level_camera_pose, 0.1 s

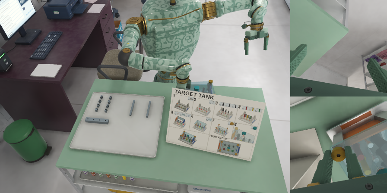R 132 942 874, 2 100 1, 28 -1 96, 23. L 574 825 1088, 10 92 -37, 96 0 28, 110. Base. Camera 1056, -6 73 68, 100 8 0
R533736468502600501528499596023 L644706522510592463596500528110 B500500500

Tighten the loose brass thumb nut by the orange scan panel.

R533735468502600500569499572000 L643706522
